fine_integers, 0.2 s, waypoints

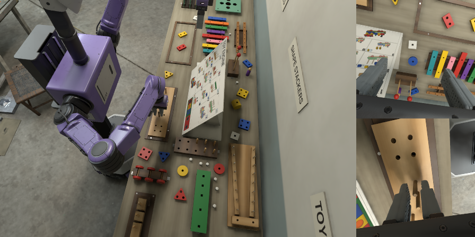R 386 -82 61, 0 0 -100, -100 1 0, 22. L 530 320 303, 0 0 -100, 0 100 0, 94. Base. Camera 551 -605 950, -6 49 -87, 99 14 1
38583,-8152,6068,-22113,22249,28,2169,53007,32035,30283,2,-31415,0,9400,0,0,0

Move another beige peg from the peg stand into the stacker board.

39797,-9612,9527,-21952,22092,384,2169,52999,32034,30287,2,-31417,-1,9400,-1,0,-1
